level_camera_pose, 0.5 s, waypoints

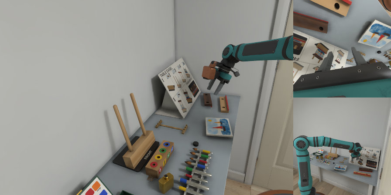R 347 440 991, -42 91 -1, 27 11 -96, 58. Camera 588, -4 42 91, 100 8 0
R587610498458591499527511404058

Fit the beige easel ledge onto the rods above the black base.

R607616509471596504576525440058
